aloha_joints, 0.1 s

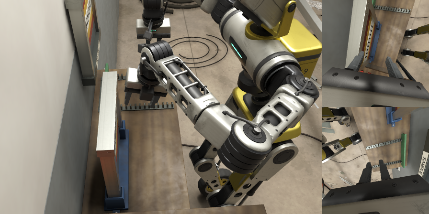R joints 116 57 -97 129 -70 98 -7, 316 -212 1066, -2 -8 -100, 98 -21 0, 23. L joints 108 38 -87 108 103 -80 149, 427 66 1109, 18 -28 -94, -95 20 -24, 63. Torso joints 424. Base. Camera 548 744 1790, -18 -67 -72, -97 26 0
[1.890, 0.661, -1.523, 1.889, 1.804, -1.392, 2.598, 0.57, 2.022, 0.995, -1.695, 2.251, -1.227, 1.702, -0.116, 0.21, 0.424, 0.000, 0.000, 0.000]

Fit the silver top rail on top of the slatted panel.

[1.911, 0.776, -1.498, 2.084, 1.762, -1.361, 2.680, 0.57, 2.022, 0.995, -1.695, 2.251, -1.227, 1.703, -0.116, 0.21, 0.424, 0.000, 0.000, 0.000]
